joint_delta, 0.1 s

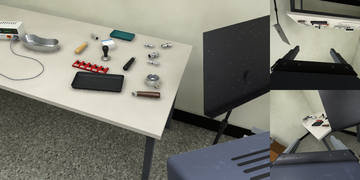R joints 15 -16 -5 119 65 69 98, 374 -178 209, 53 83 -18, 72 -55 -42, 110. L joints 36 -45 -50 109 46 89 80, 115 434 235, 99 -10 -13, 10 99 3, 110. Torso joints 287. Base. Camera -111 142 761, 75 8 -66, 14 -99 4

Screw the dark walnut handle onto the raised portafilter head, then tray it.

B503558433
